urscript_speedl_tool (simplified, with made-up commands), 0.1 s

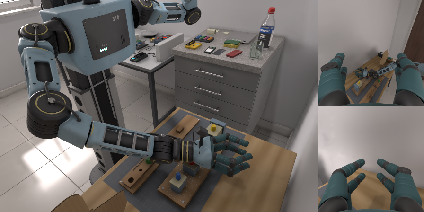R 196 435 353, 99 -1 -14, -14 0 -99, 26, tips 18 -21 131, 19 21 131, -19 21 131, -19 -21 131. L 47 19 724, -1 9 -100, -100 -3 1, 112, tips 19 66 131, 19 -66 131, -19 -66 131, -19 66 131. Base. Camera 534, -4 59 81, 100 7 0

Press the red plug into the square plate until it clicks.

right: speedl(in_tool([-0.004, -0.004, -0.002, 0.00, 0.00, 0.00]), a=5)
right: rq_move(196)
right: set_thumb([0.000, 0.000, 0.000])
right: set_index([0.000, 0.000, 0.000])
right: set_middle([0.000, 0.000, 0.000])
right: set_ring([0.000, 0.000, 0.000])
left: speedl(in_tool([0.000, 0.001, -0.004, 0.00, 0.00, 0.00]), a=5)
left: rq_move(0)
left: set_thumb([0.000, 0.000, 0.000])
left: set_index([0.000, 0.000, 0.000])
left: set_middle([0.000, 0.000, 0.000])
left: set_ring([0.000, 0.000, 0.000])
set_base([0.000, 0.000, 0.00])
